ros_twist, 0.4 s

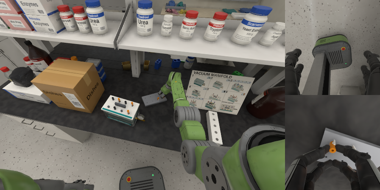R 664 -262 946, 22 14 -97, -53 85 0, 7, tips 18 -11 147, 18 12 147, -18 5 146, -18 -6 146. L 98 436 694, -7 -28 -96, 97 -26 0, 126, tips 18 74 147, 18 -74 147, -18 -74 147, -18 74 147. Base. Head -8 51. Camera 108 -10 1684, 62 -9 -78, -14 -99 0

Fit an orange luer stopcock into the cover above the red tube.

right_twist: {linear: {x: 0.000, y: 0.001, z: 0.046}, angular: {x: 0.00, y: 0.00, z: 0.00}}
right_gripper: {position: 0.000}
right_thumb: {thumb_x: 0.000, thumb_y: 0.000, thumb_z: 0.000}
right_index: {index_x: 0.000, index_y: 0.000, index_z: 0.000}
right_middle: {middle_x: 0.000, middle_y: 0.000, middle_z: 0.000}
right_ring: {ring_x: 0.000, ring_y: 0.000, ring_z: 0.000}
left_twist: {linear: {x: 0.000, y: 0.000, z: 0.000}, angular: {x: 0.00, y: 0.00, z: 0.00}}
left_gripper: {position: 0.126}
left_thumb: {thumb_x: 0.000, thumb_y: 0.000, thumb_z: 0.000}
left_index: {index_x: 0.000, index_y: 0.000, index_z: 0.000}
left_middle: {middle_x: 0.000, middle_y: 0.000, middle_z: 0.000}
left_ring: {ring_x: 0.000, ring_y: 0.000, ring_z: 0.000}
cmd_vel: {linear: {x: 0.000, y: 0.000}, angular: {z: 0.000}}
head: {pan: 0.00, tilt: 0.00}
